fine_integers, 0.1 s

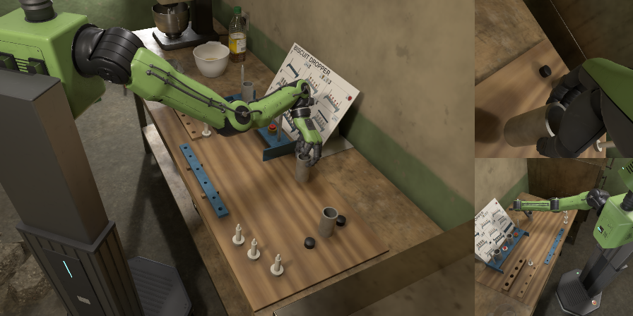R 345 -602 123, -29 13 -95, -59 -81 7, 39, tips 15 19 124, 24 73 125, 6 73 125, -10 40 60. Base. Camera -622 -697 969, 71 24 -66, 32 -95 0
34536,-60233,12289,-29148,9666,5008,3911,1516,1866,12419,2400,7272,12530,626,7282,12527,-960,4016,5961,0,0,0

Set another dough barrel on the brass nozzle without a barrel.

34425,-58476,13377,-30587,6481,5413,2397,1616,3366,12219,2300,6472,12430,626,6582,12327,-960,4116,5661,-6,-1,0
